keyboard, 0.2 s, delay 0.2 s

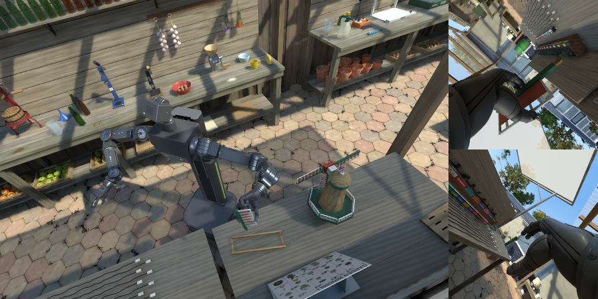R -915 1110 667, -49 66 -57, -8 -68 -73, 67, tips 13 -1 105, 20 79 105, 5 79 105, -9 34 55, -18 33 50. L -26 827 389, -5 2 -100, 99 -12 -5, 51, tips 12 -8 105, 20 -71 105, 6 -72 105, -9 -36 47, -18 -35 43. Base. Camera 1408, -10 73 67, 99 14 0

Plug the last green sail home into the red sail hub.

R> d2 r1 w1 L> d2 w1 x15 B -37 29 3.4
